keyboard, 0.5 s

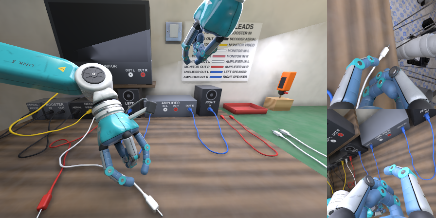R 79 -22 315, -26 76 60, 30 65 -69, 0, tips 0 18 96, 15 0 123, 0 -16 68, -15 0 123. L -54 197 160, 47 77 -44, 55 -64 -53, 0, tips 0 -18 96, 15 0 123, 0 16 68, -15 0 123. Base. Head 0 20. Camera 1061, 0 35 94, 100 0 0

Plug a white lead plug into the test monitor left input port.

L> d6 f4 s6
